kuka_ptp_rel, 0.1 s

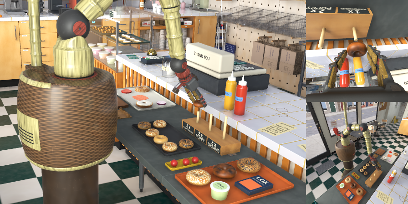R joints 11 49 21 97 -11 -25 14, 727 -107 1010, 61 -3 -79, 19 98 11, 66. Torso joints 504. Base. Camera -840 -1324 1674, 67 67 -33, 71 -70 4

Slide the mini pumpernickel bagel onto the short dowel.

PTP_REL {A1 0.01, A2 0.65, A3 0.11, A4 -0.49, A5 0.09, A6 -0.25, A7 -0.11}
GRIP(65.7)
